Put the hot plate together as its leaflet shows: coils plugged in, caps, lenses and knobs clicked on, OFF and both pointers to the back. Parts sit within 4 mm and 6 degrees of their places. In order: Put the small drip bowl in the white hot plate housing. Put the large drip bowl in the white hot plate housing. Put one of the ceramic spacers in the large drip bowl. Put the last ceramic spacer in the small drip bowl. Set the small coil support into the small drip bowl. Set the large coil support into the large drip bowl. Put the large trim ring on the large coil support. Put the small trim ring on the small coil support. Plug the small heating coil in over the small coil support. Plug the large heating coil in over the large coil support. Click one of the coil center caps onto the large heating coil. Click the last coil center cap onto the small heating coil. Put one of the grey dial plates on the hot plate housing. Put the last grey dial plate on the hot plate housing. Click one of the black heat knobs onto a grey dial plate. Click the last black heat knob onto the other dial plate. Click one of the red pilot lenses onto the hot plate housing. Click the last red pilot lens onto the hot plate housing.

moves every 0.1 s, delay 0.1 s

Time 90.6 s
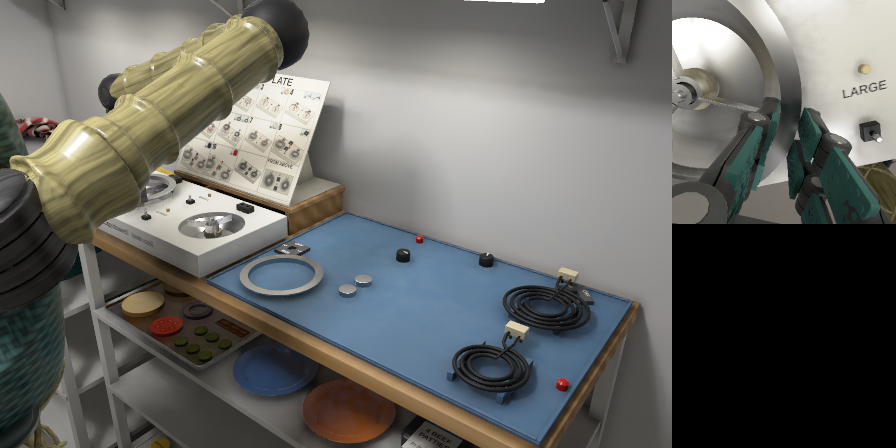C524 R388624568501600499535499406019e479526500

R500509501
R500507500
hold
hold
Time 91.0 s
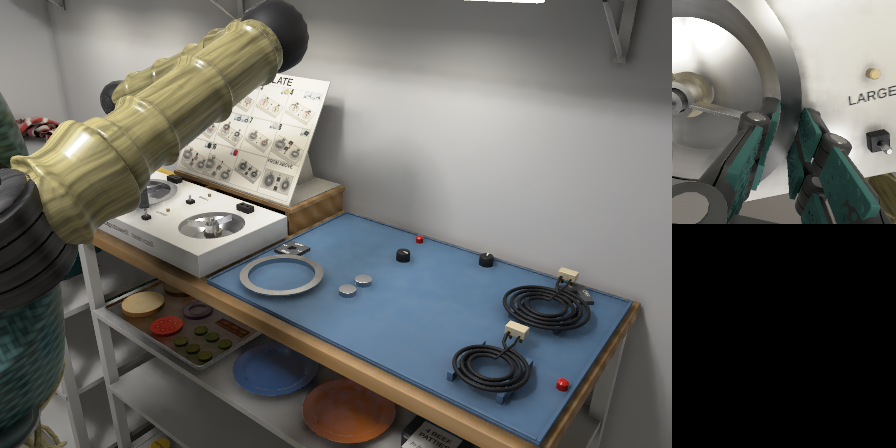C524 R388626568501600499534499406019e478527501

R499500500
hold
hold
hold
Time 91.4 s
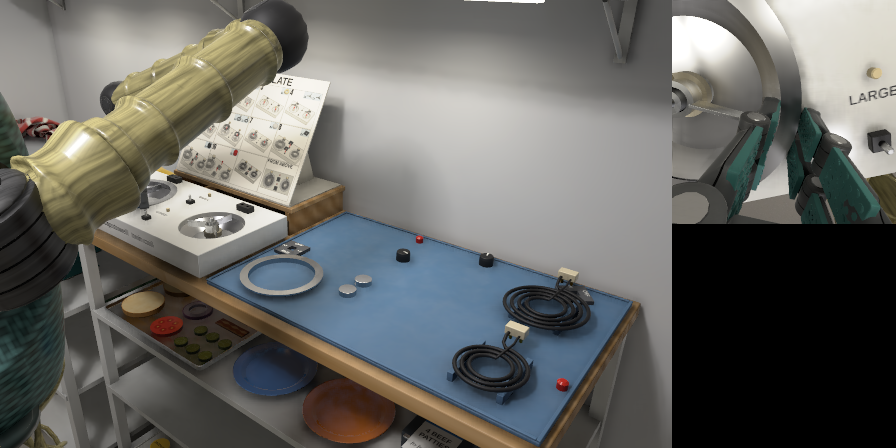C524 R388627568501600499534499406019e478527501

R500500500501500500514
R500500500501500500509
hold
hold
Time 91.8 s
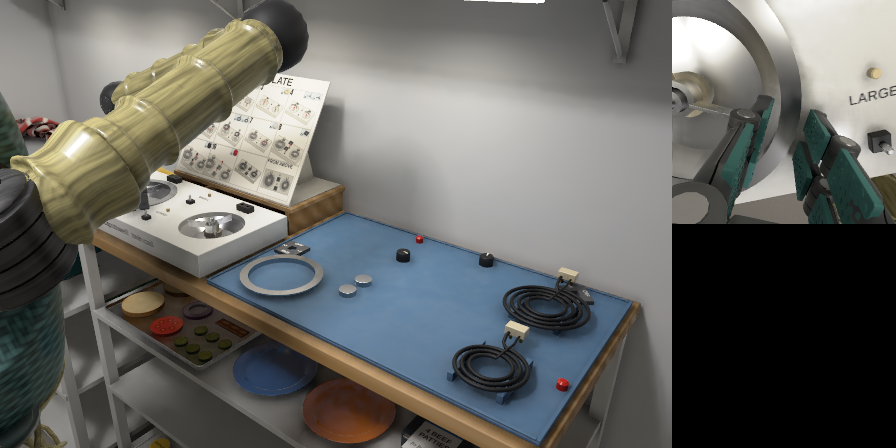C524 R388627568501600500534500406028e478527501

R500494500
R501483499e504494495
R508477492e511491489
R521479482e521487479
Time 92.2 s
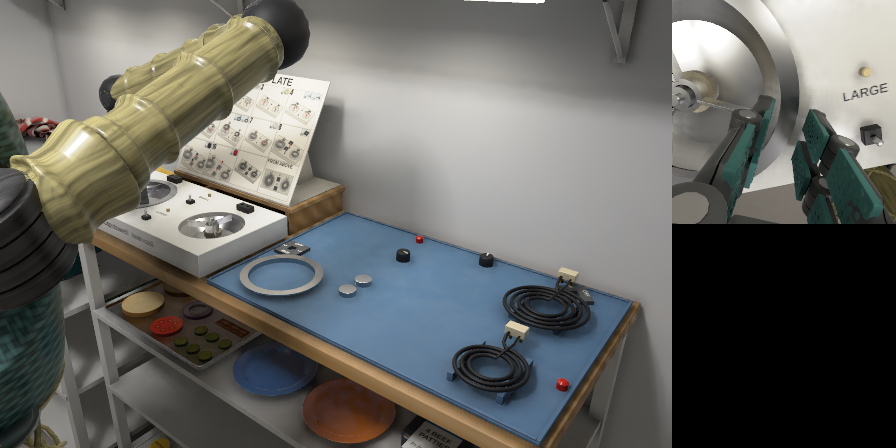C524 R389621566501600500535500406028e481524498

R532486474e530488471
R538494469e535493467
R541499467e536496465
R541501467e535497463
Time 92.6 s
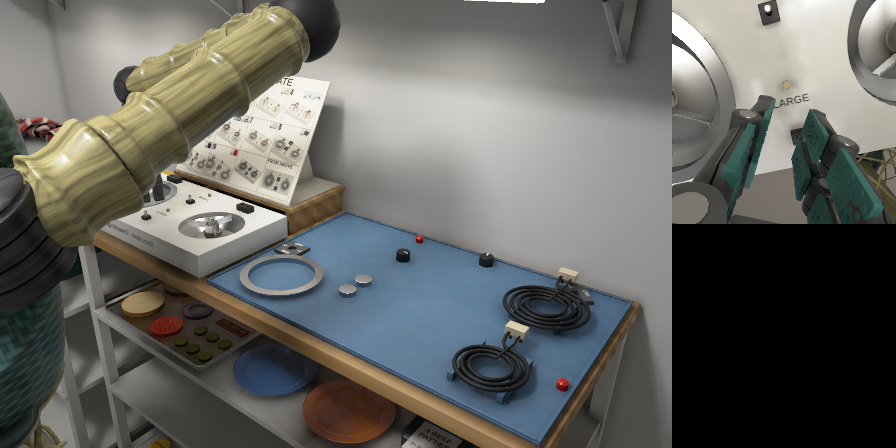C524 R405617553500600501535501406028e496520484

R541501467e534498461
R541501466e533500459
R542501466e532500457
R542502466e530501455
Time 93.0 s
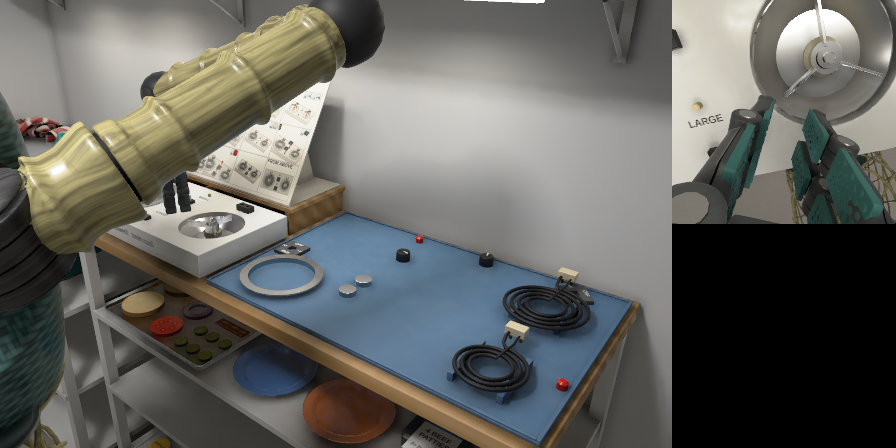C524 R423617538500600501535501406028e510520465

R542501466e529502453
R542501466499501500500e526504452
R541501467e525505450
R541502467e522506449
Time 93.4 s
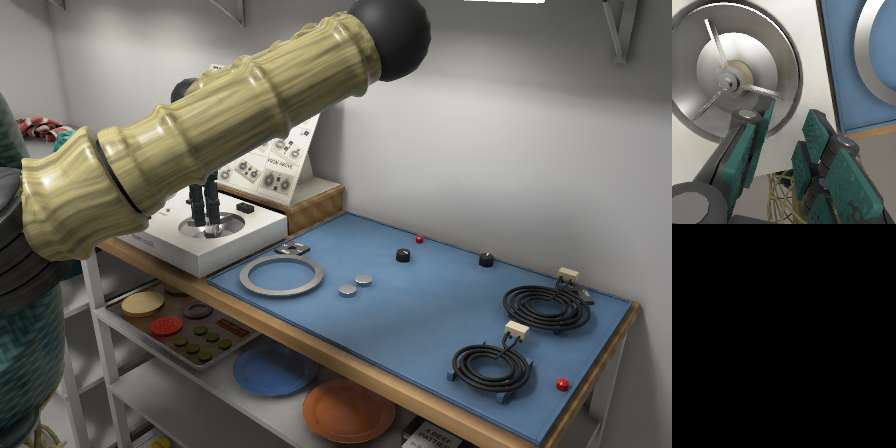C524 R444618521500600501534501406028e523522443

R542501466e520507446
R541501466e518509445
R541501467e516511444
R541501467e513512443
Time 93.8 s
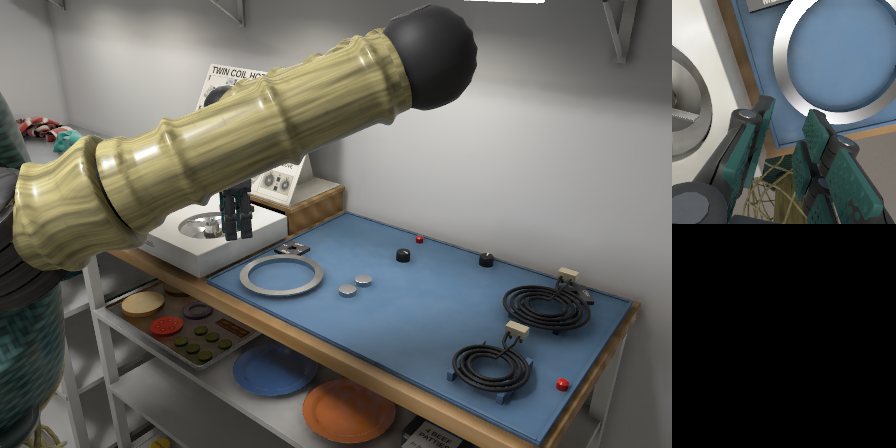C524 R460618508499600501534501406028e531526417

R542501467e510513442
R541501467e507515443
R537507470e505517450
R531516475e504520460
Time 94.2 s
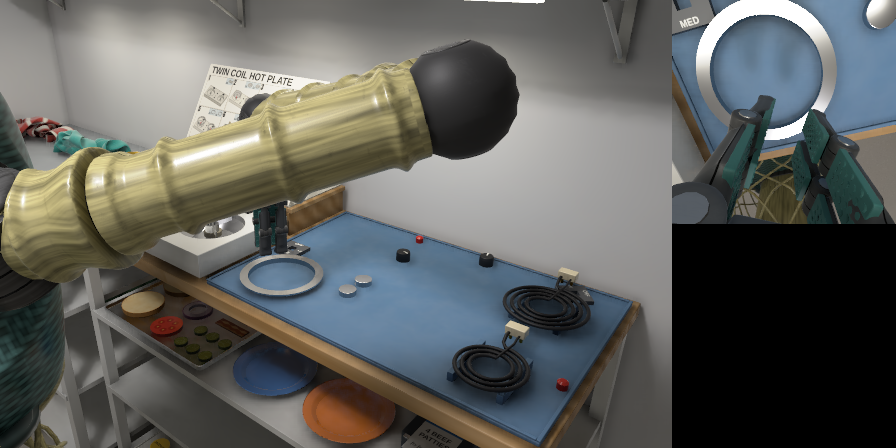C524 R478620494499600501534501406028e535533392

R522522484
R510523493
R502516499
R499507501
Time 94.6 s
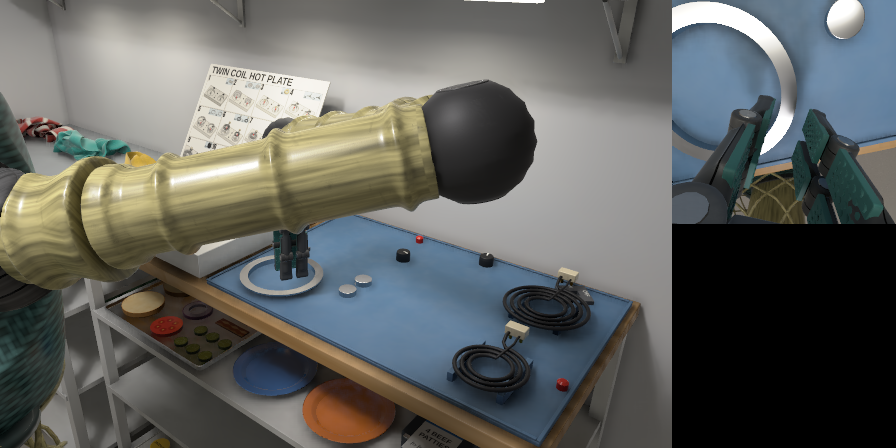C524 R484629489500600500534500406028e536538386

hold
hold
hold
R499503500499500500507
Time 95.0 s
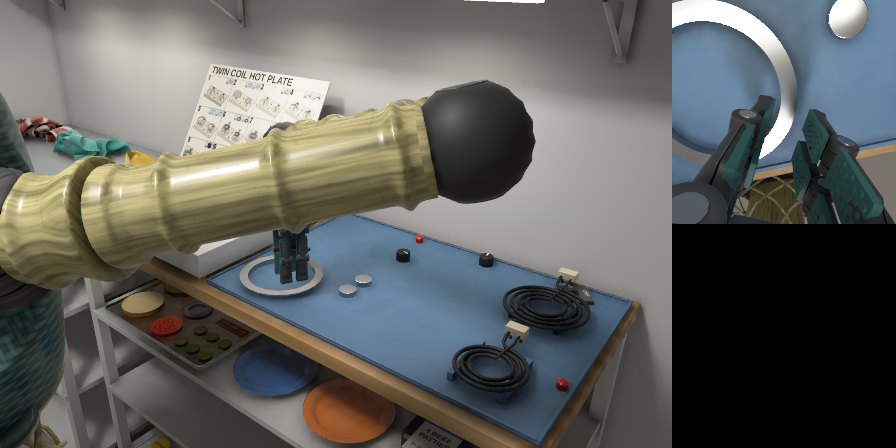C524 R484629489500600500534500406028e536538386

R499506500
R500508500500500500500
R500509500
R500512500
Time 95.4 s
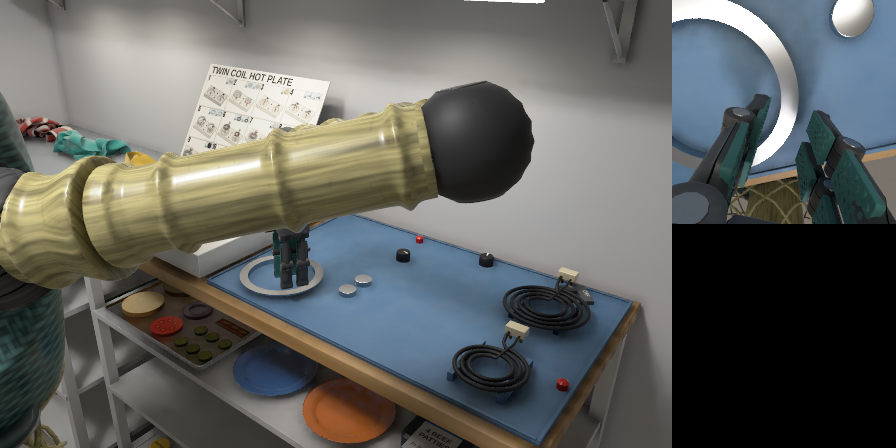C524 R483633489500600499534499406035e537539388

R500513501e502508504
R499511501
R500508500
R500505500
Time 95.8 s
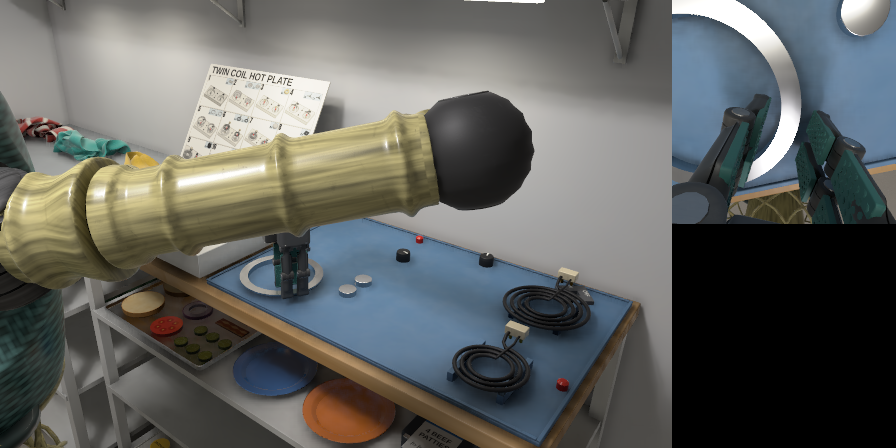C524 R483638489500600499534499406035e537542389

R499501500
hold
hold
R500500500500500500465
hold
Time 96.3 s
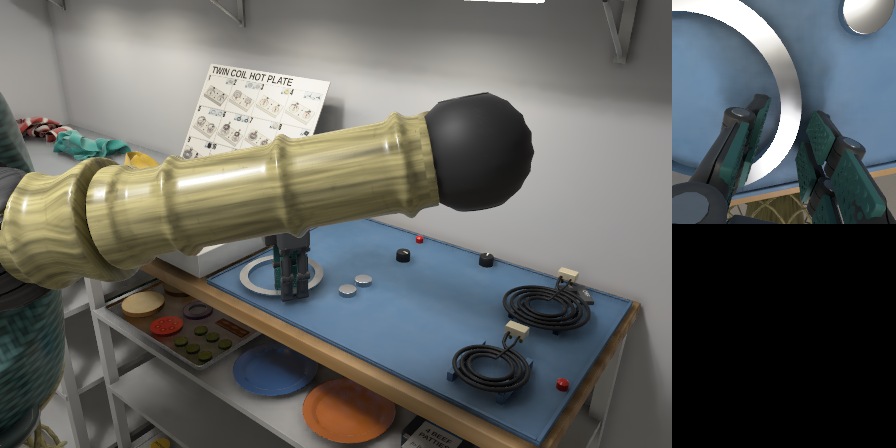C524 R483638489500600499534499406035e537542389

hold
hold
R499498500
R499489500
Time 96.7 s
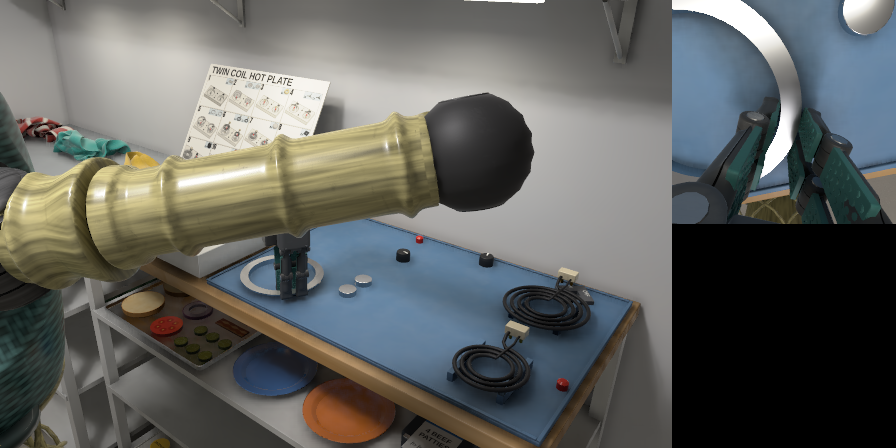C524 R483638489500600499534499406020e537542389

R498478501
R493469506e497487501
R487464512e496483510
R477471520e496481527
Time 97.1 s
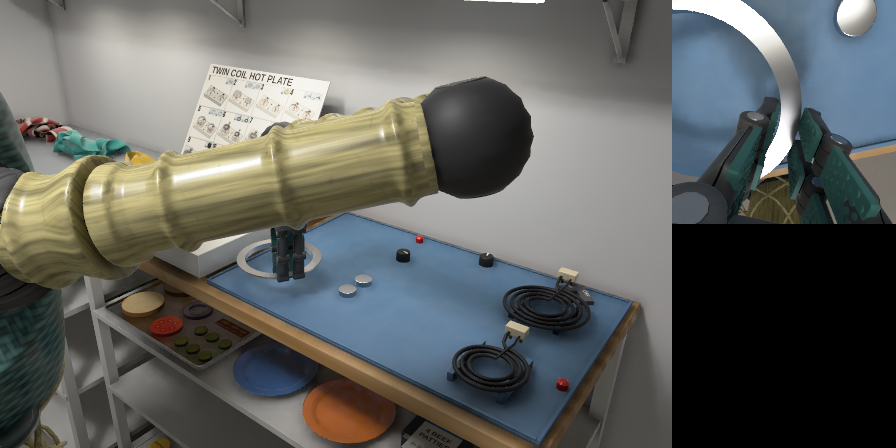C524 R481625492500600500534500406020e536536390

R468480528e495479543
R463487533e493480552
R462489534e491483553
R462490533e489485551
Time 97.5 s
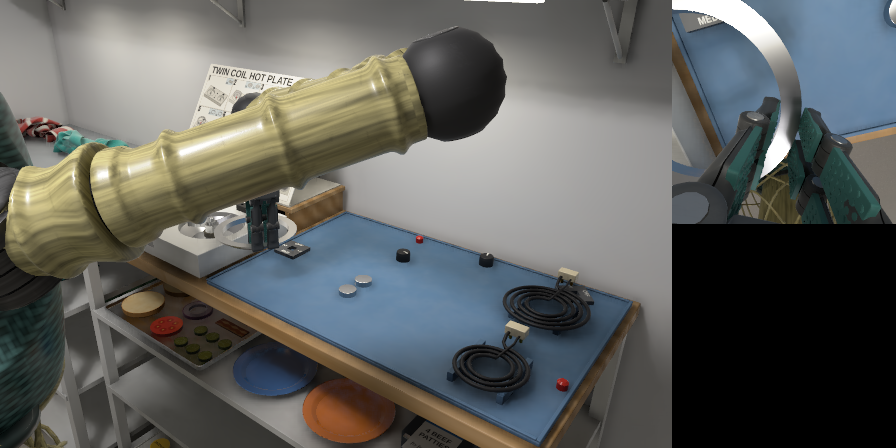C524 R465618505500600499534498406020e533527412

R463491533e486486550
R462490533e484488550
R463492533e483490548
R468503528e485496543
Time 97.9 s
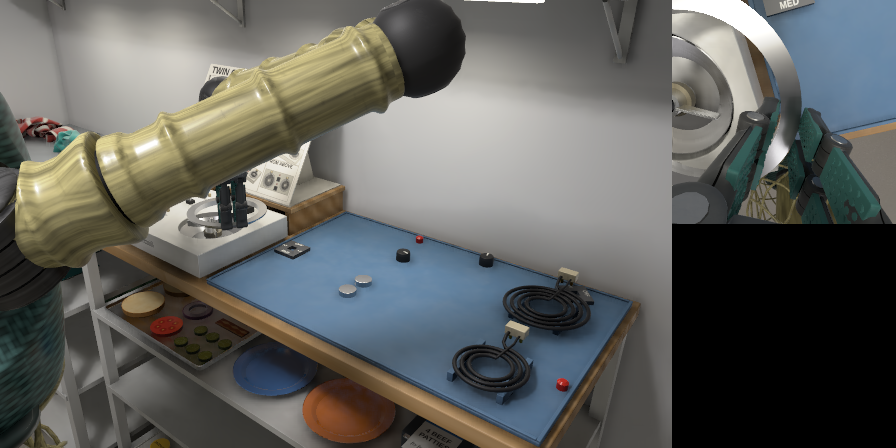C524 R449614520500600499534498406020e525521435

R476514522e488504536
R487519512e495508521
R497518504e500509509
R500510500e502506502
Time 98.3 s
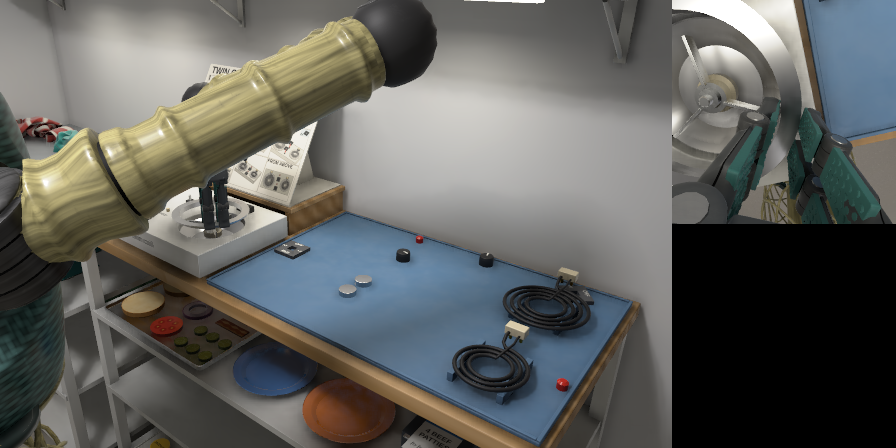C524 R442622526500600499534499406020e522523446

R500503499
hold
R500500500
hold
hold
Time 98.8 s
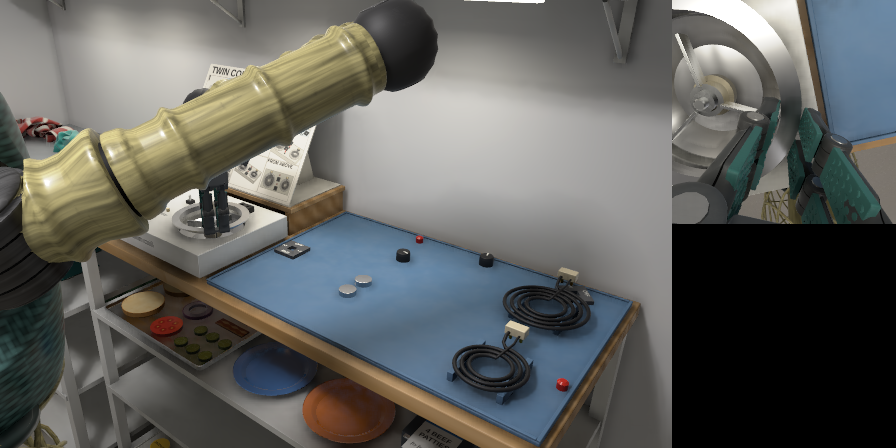C524 R442623526500600499534499406020e522524447

R500503500
R500506500
R500506500
R499505500
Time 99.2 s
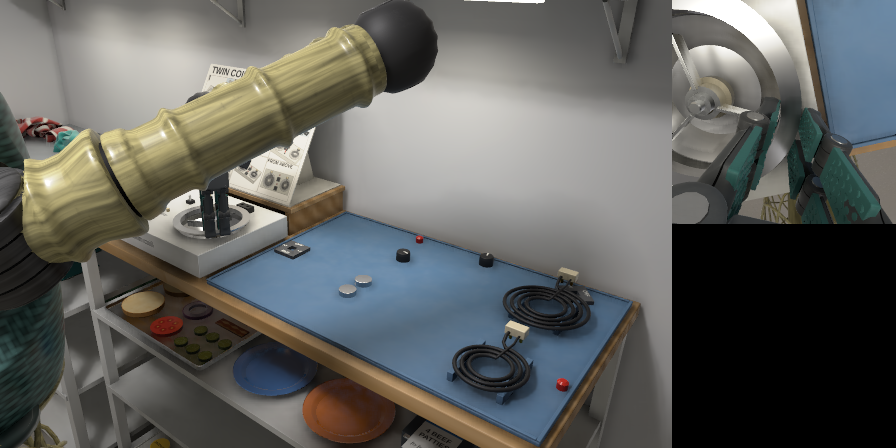C524 R443625526500600499534499406020e522524447

R499505500
R500504500
R500502500
hold
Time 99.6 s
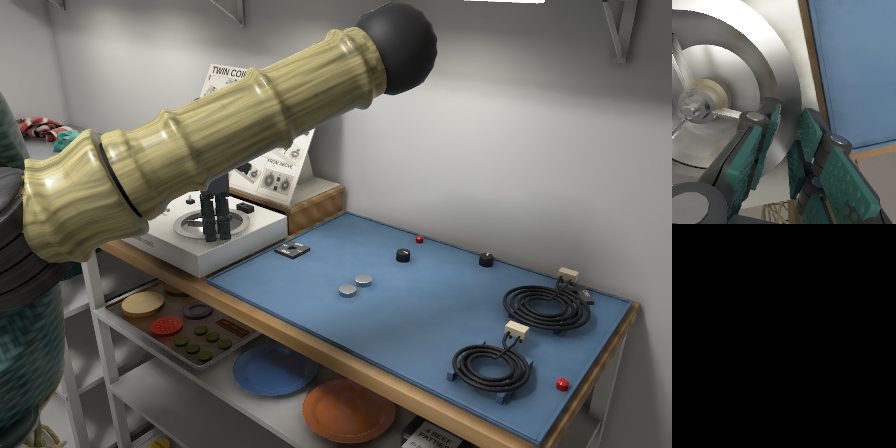C524 R443627526500600499534499406020e522525448

hold
R499500500500500500514
R499500500500500500508
hold
hold
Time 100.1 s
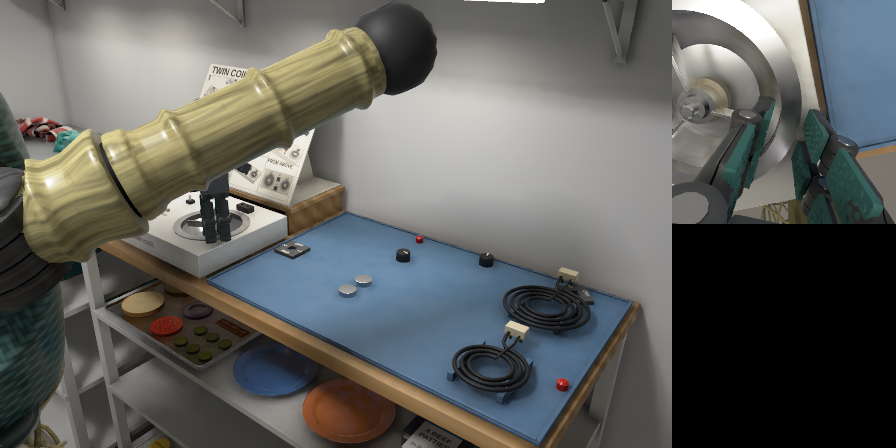C524 R442627526500600499534499406029e522525448

R500498500
R502489499500499500500e501497494
R506480497500497500500e503495487
R519484489500491500500e510498473
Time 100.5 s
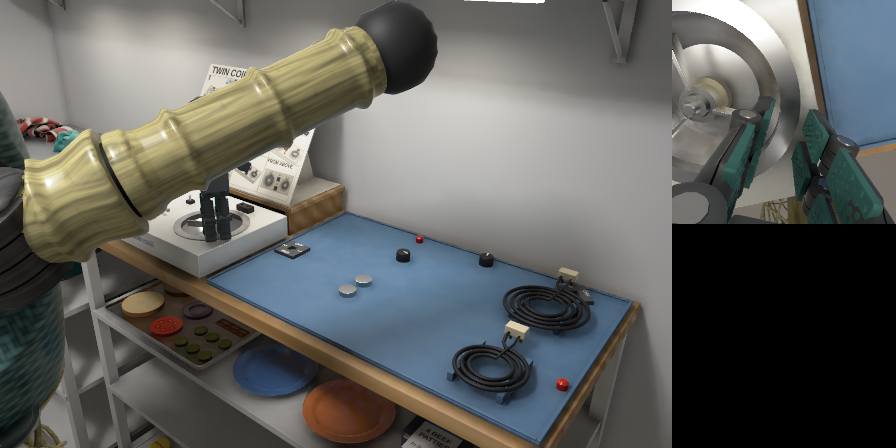C524 R443623526500600499535499406028e523524445

R532492482500486500500e516505461
R539497478500483500500e518510456
R541499477500482500500e517511453
R540499478500482499500e514511454
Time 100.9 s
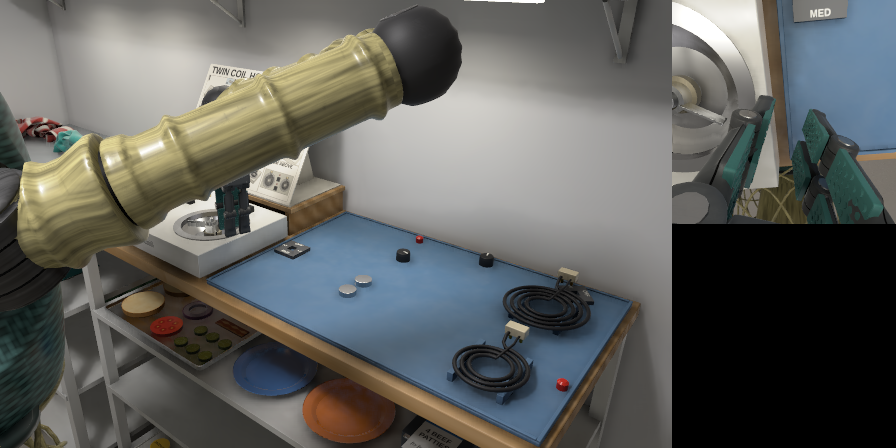C524 R460620516500600500558500418028e530527426

R540498478500482499500e512512454
R541498477499482499500e510512454
R540499477499482500500e508512455
R540499478500482500500e506513454
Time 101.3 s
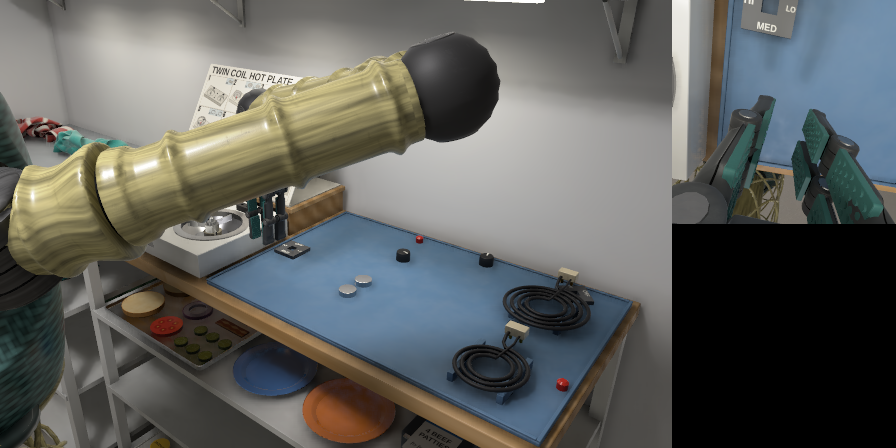C524 R476619507500600500576500435028e535533404

R540498478500482499500e504512456
R540498478499482499500e502512459
R540498478499482499500e500512461
R540499478500482499500e499514461
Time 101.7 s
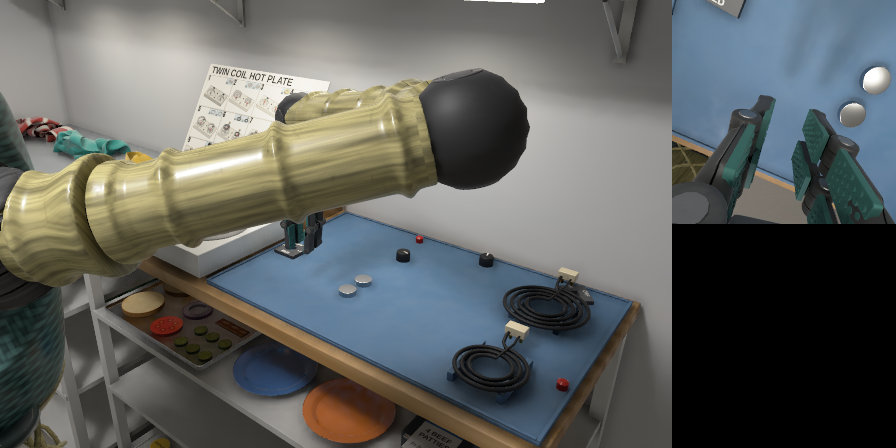C524 R494619497500600500591500459028e536539385

R540499478500482499500e498514462
R540499478500482500500e496512465
R540499478499482500500e496514467
R540498478499482499500
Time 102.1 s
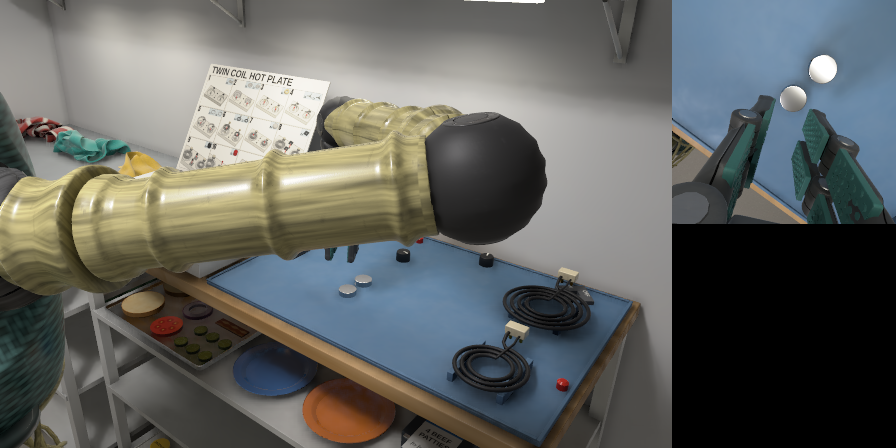C524 R512618487499600500599501485028e535545368

R541498478500482499500
R540498478500482499500
R540498478500482499500
R540498478500482499500
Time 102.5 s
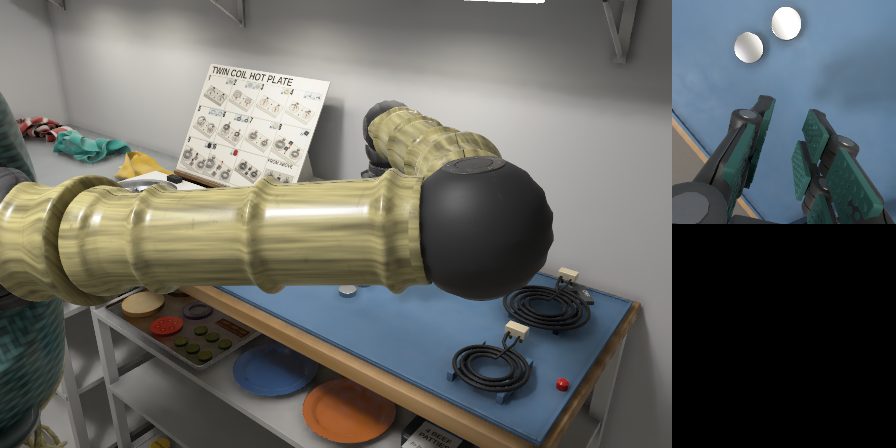C524 R530618477500600500599500514028e532550355

R540498478499482499500e494511479
R540498478499482499500e495512483
R540498479500482499500
R540498479500482499500
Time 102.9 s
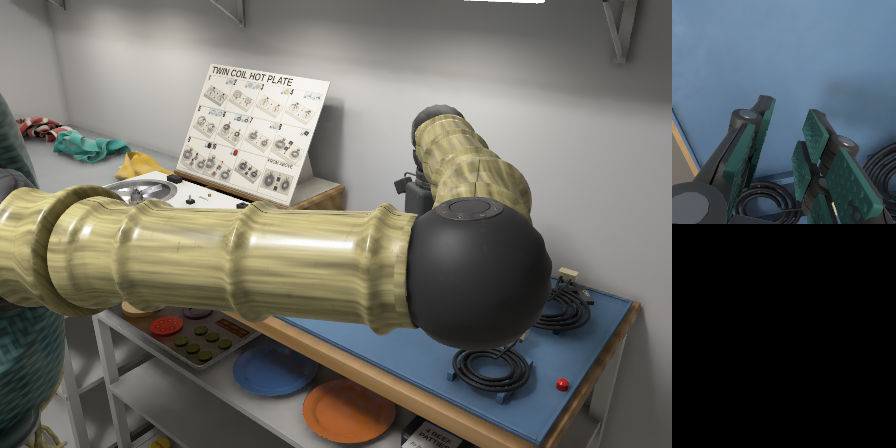C524 R548617467500600500591500540028e529555347

R540498478499482499500
R540498478499482499500
R539498479500482499500
R537501479500483499500
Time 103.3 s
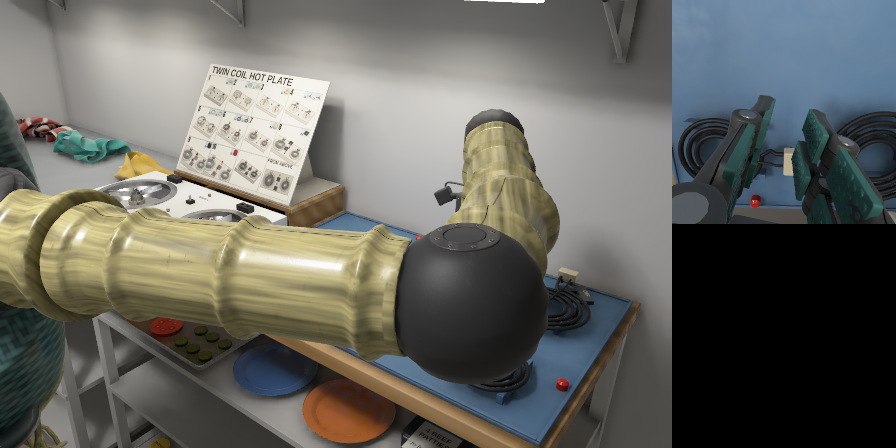C524 R566617456500600500577500564028e527557342

R532505482500485499500
R520511490499490499500
R507516497
R501511501
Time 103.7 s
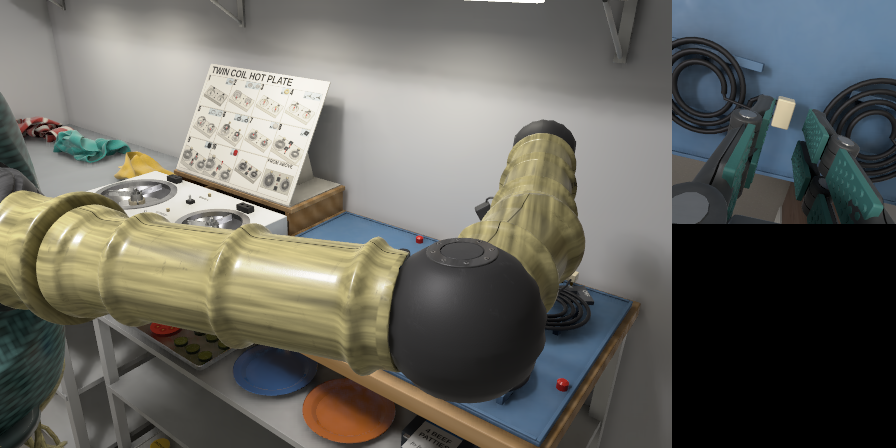C524 R578622450500600499563501577028e527558341

hold
R498498501
R498499501500500500500
hold
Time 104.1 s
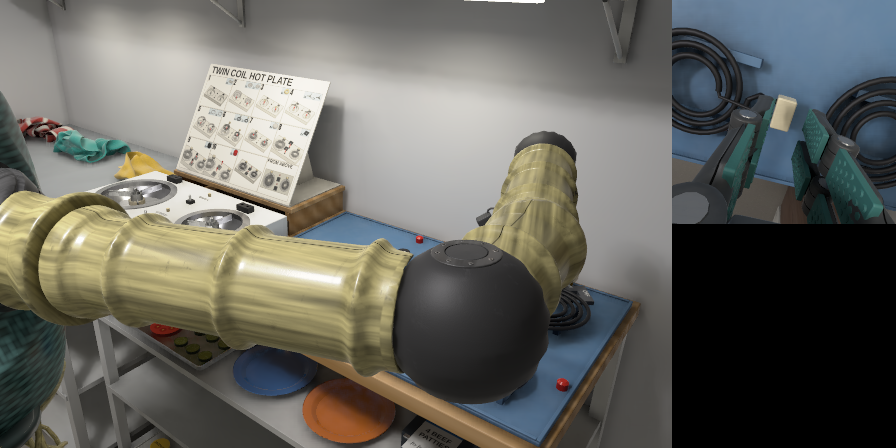C524 R578622450500600499563500577028e527558342

R499500501500500500508
R499502500
R500505500
R500508500
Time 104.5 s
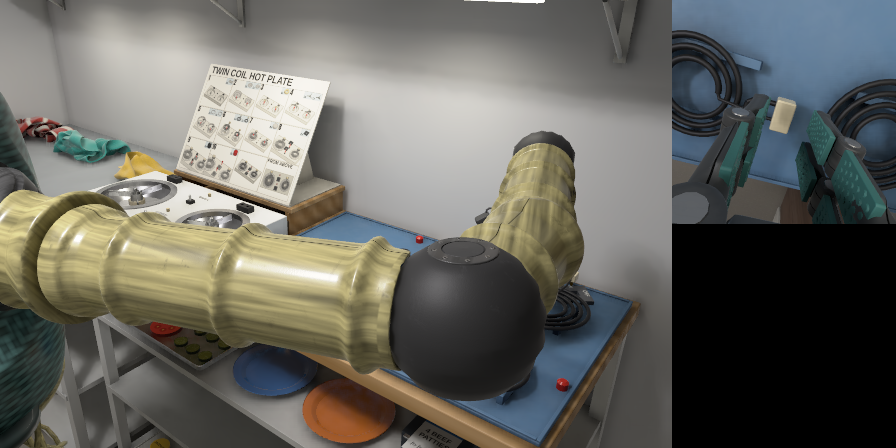C524 R578623450500600499563501577036e527559342

R499510501
R498511501
R498513500e500505499
R499512500e501506501
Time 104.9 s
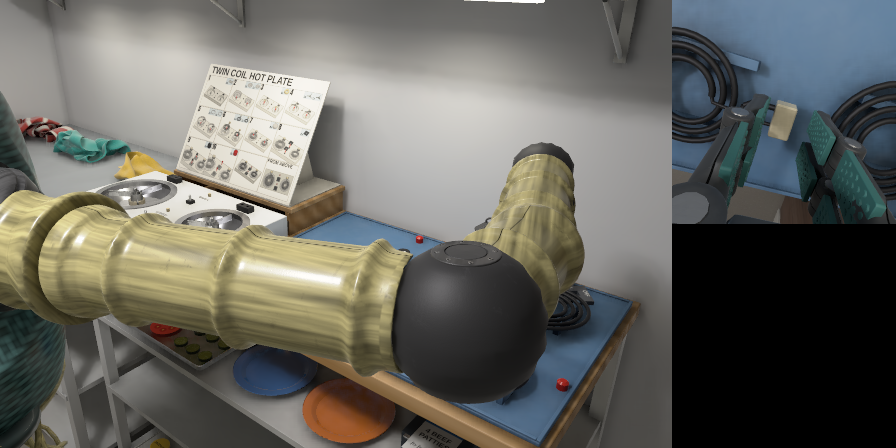C524 R578628450500600499563501577036e527560342

R500509501
hold
hold
hold
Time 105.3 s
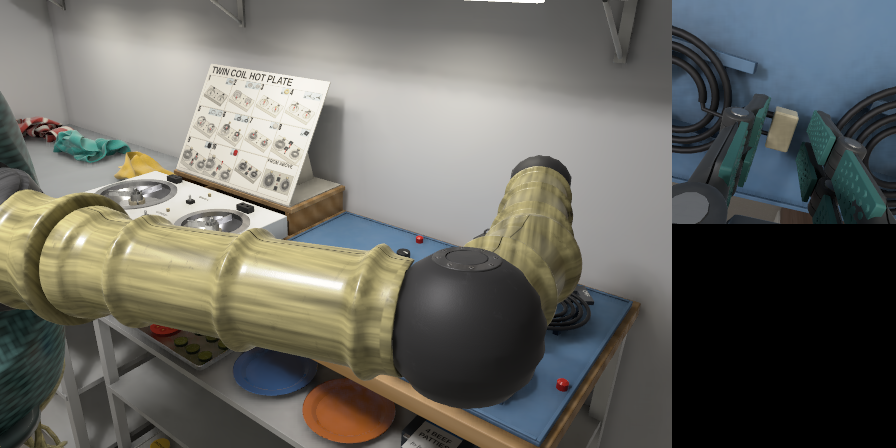C524 R578632450500600499563501577036e527560342

hold
R499500500500500500464
hold
hold
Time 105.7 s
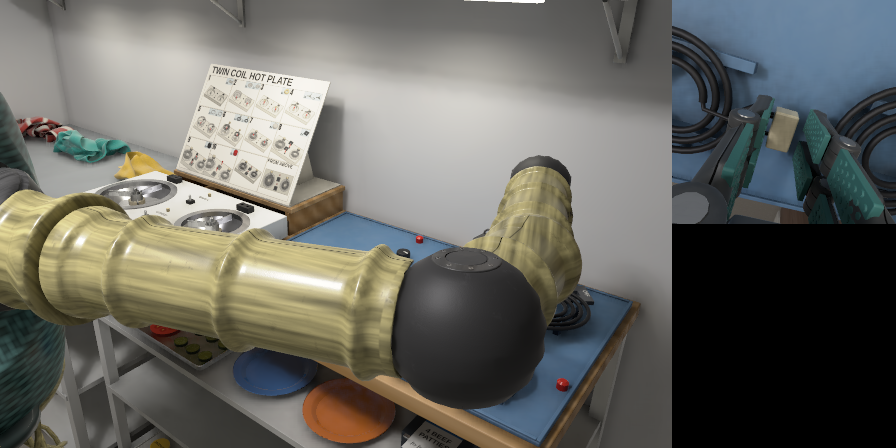C524 R578632450500600499563500577020e527561342

hold
R499497500
R497488502
R492480506
R480481517
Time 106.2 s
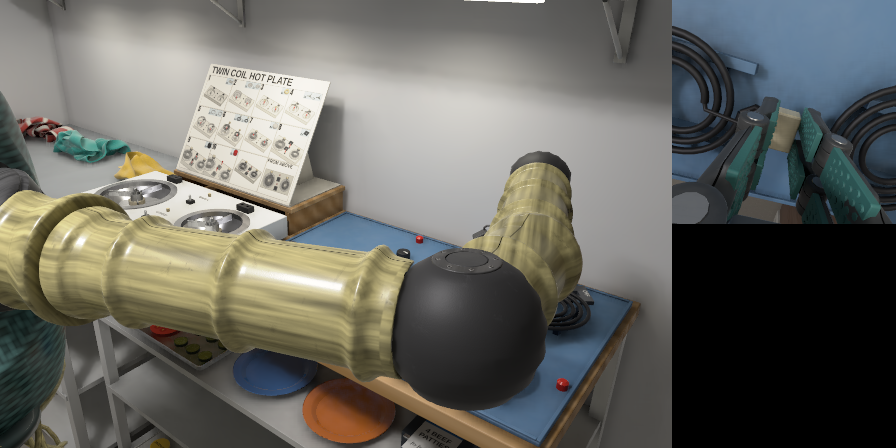C524 R576627452500600500564500577020e527560342

R467486529
R460490536
R457492538
R456493538e508491522
